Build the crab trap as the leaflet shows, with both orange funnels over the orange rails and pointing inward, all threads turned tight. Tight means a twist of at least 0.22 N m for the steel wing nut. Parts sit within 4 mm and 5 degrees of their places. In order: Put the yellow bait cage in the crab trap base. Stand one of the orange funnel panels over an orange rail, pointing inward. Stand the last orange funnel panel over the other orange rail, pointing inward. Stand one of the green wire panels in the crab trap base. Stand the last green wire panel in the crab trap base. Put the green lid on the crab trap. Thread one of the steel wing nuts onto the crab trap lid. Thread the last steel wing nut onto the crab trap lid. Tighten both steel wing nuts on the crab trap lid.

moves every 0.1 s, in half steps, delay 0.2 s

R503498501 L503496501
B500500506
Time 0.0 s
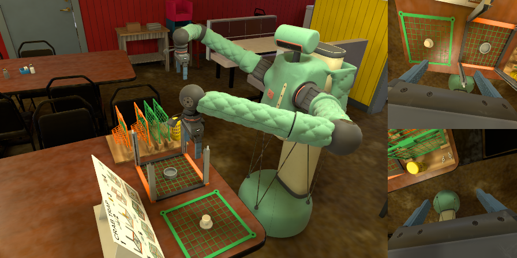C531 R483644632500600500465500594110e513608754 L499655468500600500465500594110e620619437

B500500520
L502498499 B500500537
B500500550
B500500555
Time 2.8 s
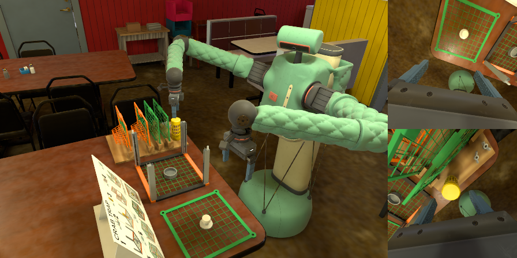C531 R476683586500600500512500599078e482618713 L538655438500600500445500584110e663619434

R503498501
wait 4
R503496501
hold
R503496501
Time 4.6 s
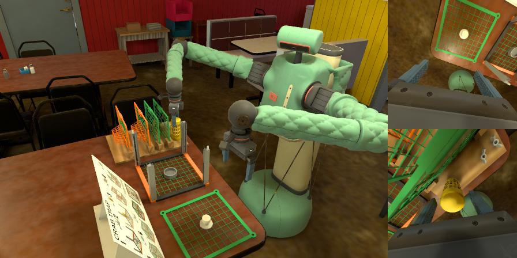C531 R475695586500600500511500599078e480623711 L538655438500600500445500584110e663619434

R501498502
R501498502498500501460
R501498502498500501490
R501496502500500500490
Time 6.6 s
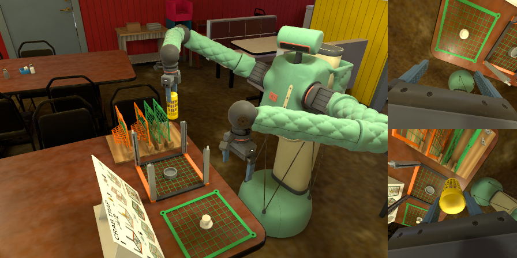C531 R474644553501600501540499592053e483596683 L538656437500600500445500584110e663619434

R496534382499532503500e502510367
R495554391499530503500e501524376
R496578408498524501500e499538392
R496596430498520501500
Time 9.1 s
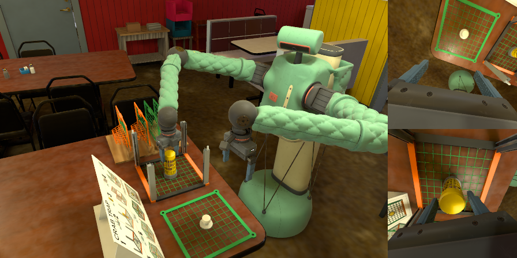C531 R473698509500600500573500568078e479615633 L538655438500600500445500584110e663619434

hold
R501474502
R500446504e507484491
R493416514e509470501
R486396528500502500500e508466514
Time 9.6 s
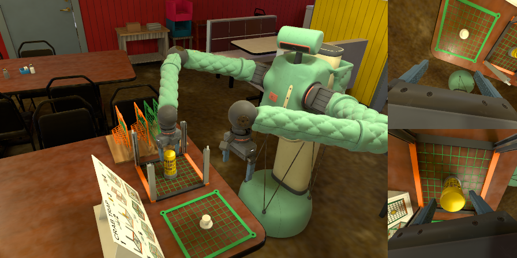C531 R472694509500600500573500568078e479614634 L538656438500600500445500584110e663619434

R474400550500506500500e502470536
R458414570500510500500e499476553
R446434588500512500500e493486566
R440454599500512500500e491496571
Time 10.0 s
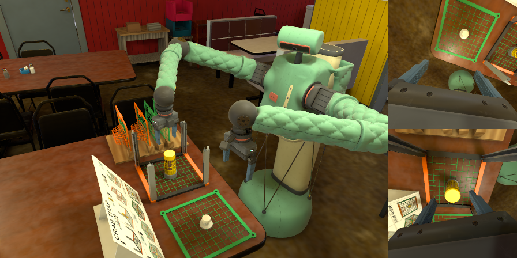C531 R468674516500600500575500566078e481604641 L538655438500600500445500584110e663619434

R439472602500512500500e492502573
R436482605500514500460
R436490605500514500460
R438498605502514499460
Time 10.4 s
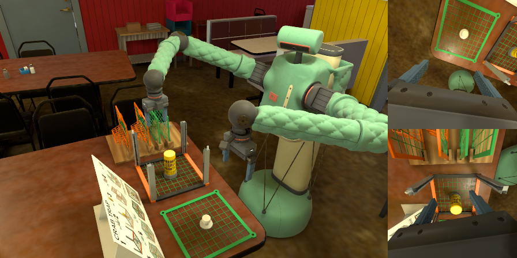C531 R455665538500600500581501559078e480601660 L538656438500600500445500584110e663619434

R437498607502514499472e498516566
R437498607500512500500e500516567
R439496602500512500500e502518560
R441500597500512500500e500522552
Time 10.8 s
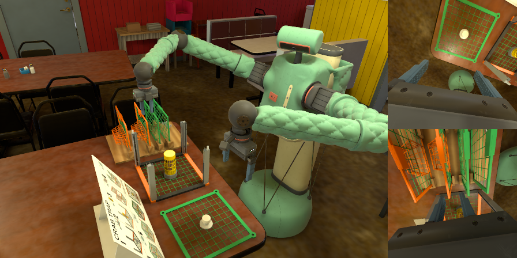C531 R441665561500600500587500550034e479603680 L538656438500600500445500584110e663619434

R457508573501510502500e499520533
R475518543501506502500e496518510
R489516520
R499510507
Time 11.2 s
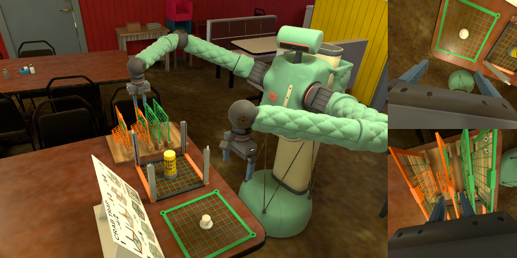C531 R430667579500600500590500543034e481606695 L538655438500600500445500584110e664619434

hold
R503498501
hold
hold
R500516500502500495500
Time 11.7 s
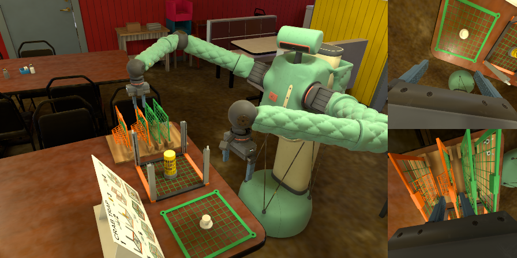C531 R429669580499600500591500542034e481608697 L538655438500600500445500584110e663619434

R500536500503500492500
R502546499502500495500
R503542501
R503534503
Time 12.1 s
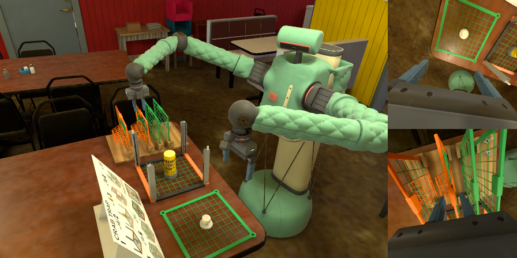C531 R428674580503600502591497542034e480610695 L538655438500600500445500584110e663619434

R503524503500500500466
R503512503
hold
hold
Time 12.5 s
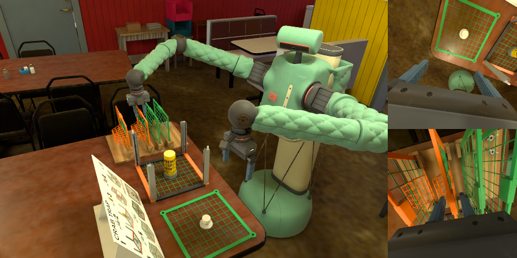C531 R429682580504600502591496542034e478613695 L538655438500600500445500584110e663619434

hold
hold
R501494502
R500480500e498494481
R500460500e500486480
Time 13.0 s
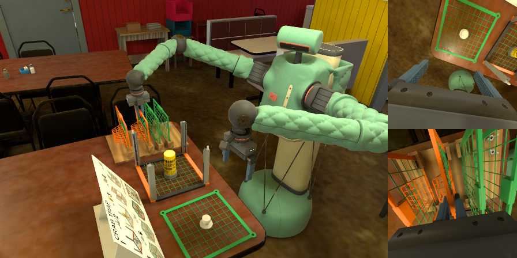C531 R429682580504600502591496542013e478613695 L538655438500600500445500584110e663619434

R500428500e503478481
R500402500e505472481
R506388498e508464477
R510380493e510460472
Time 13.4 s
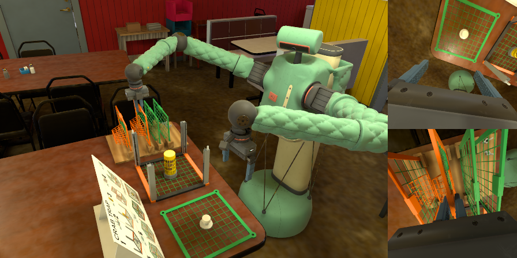C531 R428671580504600502591496542013e479610695 L538655438500600500445500584110e663619434

R522382486e509460466
R536388476e510460461
R550396464e511456454
R563410454e511458450
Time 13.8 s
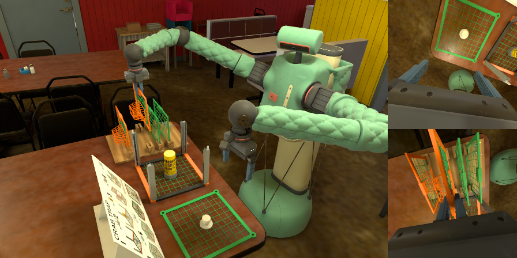C531 R432646577504600502591496542013e483600693 L538655438500600500445500584110e664619434

R576430444499500503500e508466447
R584444438e507470445
R589462434e507472440
R590474431498500501500e507476436
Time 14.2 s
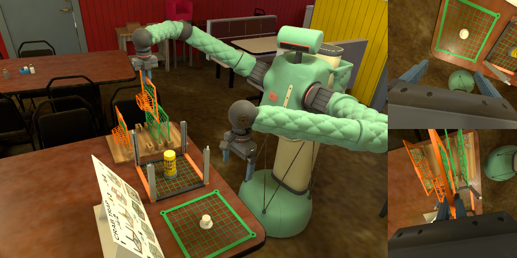C531 R446629566502600502591497542013e486590686 L538655438500600500445500584110e663619434

R594486430e507480434
R595492431e506482432
R597496431498500501500e506482428
R595496431e510484426
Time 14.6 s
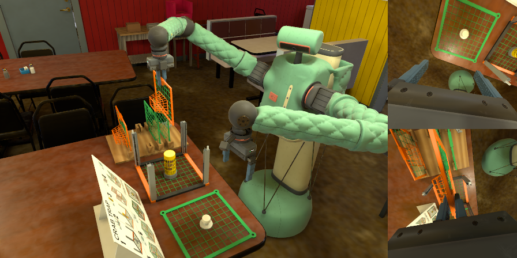C531 R466624550502600501591498542013e489583675 L538656438500600500445500584110e663619434

R595496431e512486421
R594496430498500501500e515486418
R585498435499500503500e515488422
R579502445e514492426
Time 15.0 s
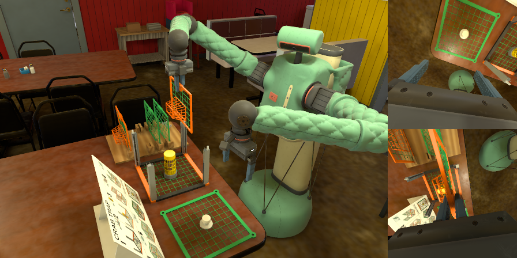C531 R487624534501600501591499542013e492577662 L538655438500600500445500584110e663619434

R552512465
R526520485
R506514499
R500506504
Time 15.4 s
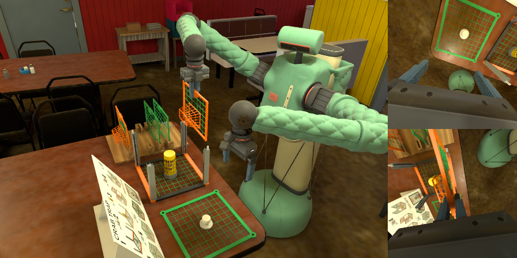C531 R501627522500600501591500542013e495574650 L538656437500600500445500584110e663619434

hold
hold
hold
R501498502
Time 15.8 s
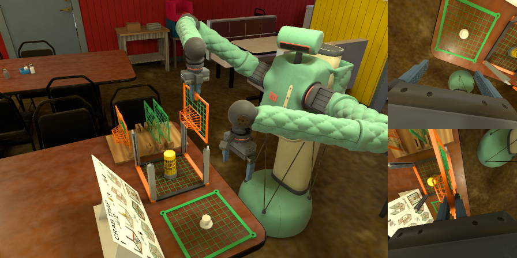C531 R502629522500600500591500542013e495575649 L538655438500600500445500584110e663619434

hold
hold
R501496506
R501496506
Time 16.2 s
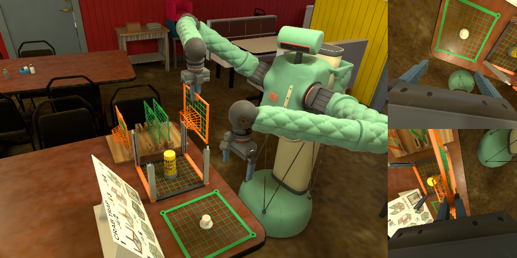C531 R502629522500600501591500542013e495575649 L538656438500600500445500584110e663619434

hold
hold
R502512504
R502526504500502500500
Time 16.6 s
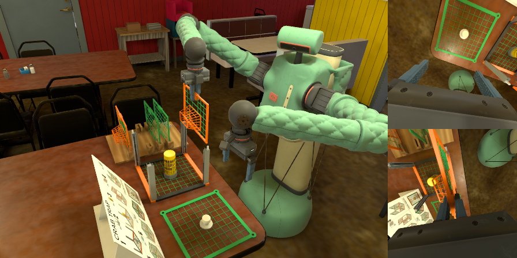C531 R502629522500600500591500542013e495575650 L538655438500600500445500584110e663619434

R499532503
R499530503
R500530504e490516487
R502538504498500501500e490518487
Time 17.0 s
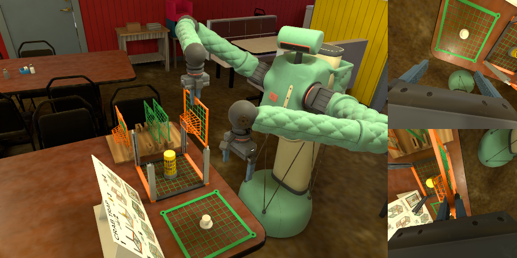C531 R501635522500600501591500541013e493577649 L538656438500600500445500584110e663619434

R502558506e485530485
R502582504e480540483
R499592503e476544480
R501592502e477546477
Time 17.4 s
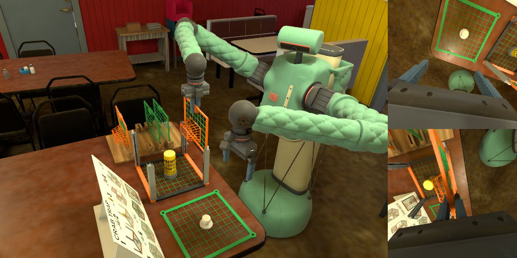C531 R502644523500600500591500541013e491580649 L538655438500600500445500584110e663619434

R502594504e477548477
R502590504e479546476
R502578504e483542475
R502562504e486538478
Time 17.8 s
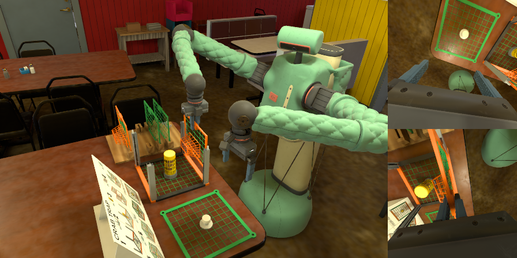C531 R502669523500600500591500541013e487588647 L538656438500600500445500584110e663619434

R502540504e490530481
R502526504500500500521e493522483
hold
R501502502
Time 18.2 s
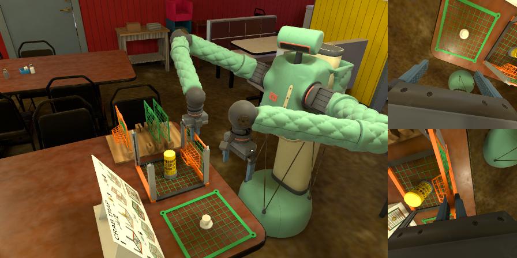C531 R502682523500600500591500541013e484594645 L538655438500600500445500584110e663619434

hold
hold
hold
hold
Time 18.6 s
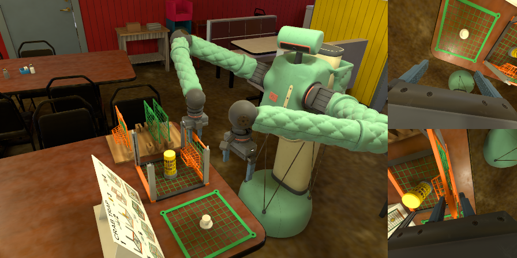C531 R502683522500600500591500541034e484595644 L538656438500600500445500584110e663619434

hold
hold
hold
R501496502
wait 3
R502474504
R500448504
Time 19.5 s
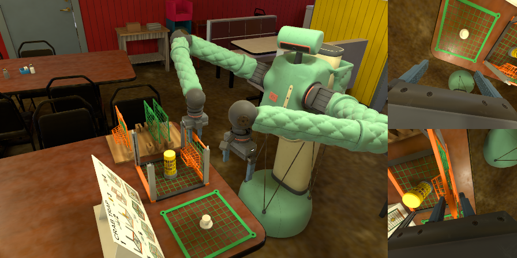C531 R502683522500600500591500541034e484595644 L538655438500600500445500584110e663619434

R491426508
R476418515e506482515
R446432527e500492526
R420464543e489512535
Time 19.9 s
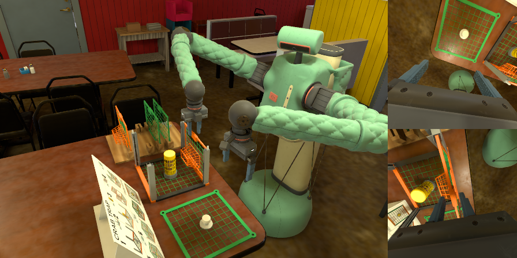C531 R500671523500600500591500541034e485592647 L538655438500600500445500584110e663619434

R400486551e483524542
R394494552e482528538
R393496554e483530536
R394498556e484532533
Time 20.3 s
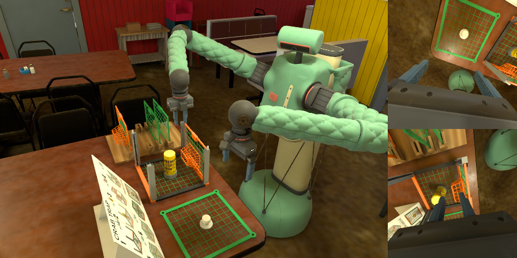C531 R482664532500600500591500541034e484591657 L538655438500600500445500584110e663619434

R395498554e486532528
R393498554e487530521
R395498554e487528516
R393496554e488528512
